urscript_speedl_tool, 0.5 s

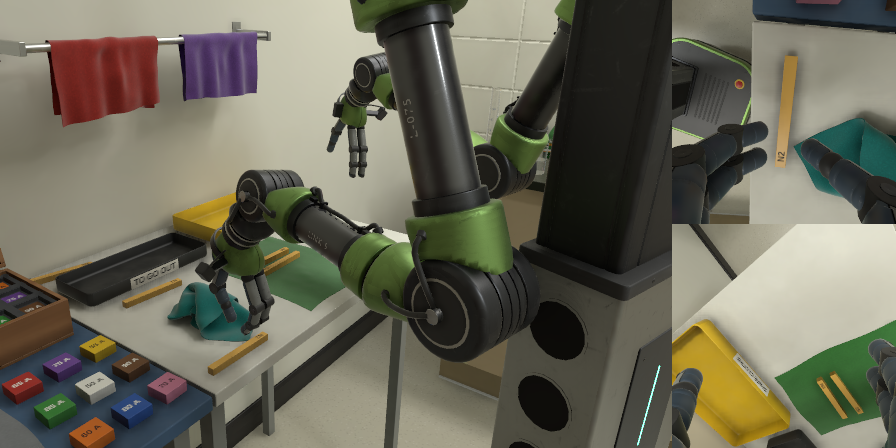R 26 347 1296, -14 98 10, 42 15 -90, 126, tips 0 -75 146, 12 74 147, -12 74 147. L -143 480 790, 0 100 0, -82 0 58, 26, tips 0 22 145, 12 -21 147, -12 -20 147. Base. Camera 549, 1 37 93, 100 -2 0

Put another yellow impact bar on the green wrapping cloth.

speedl(in_tool([0.000, 0.000, 0.000, 0.00, 0.00, 0.00]), a=5) # right
rq_move(0) # right
set_thumb([0.000, 0.000, 0.000]) # right
set_index([0.000, 0.000, 0.000]) # right
set_middle([0.000, 0.000, 0.000]) # right
speedl(in_tool([0.007, 0.000, 0.046, 0.00, 0.00, 0.00]), a=5) # left
rq_move(203) # left
set_thumb([0.000, 0.000, 0.000]) # left
set_index([0.000, 0.000, 0.000]) # left
set_middle([0.000, 0.000, 0.000]) # left
set_base([0.000, 0.000, 0.000])
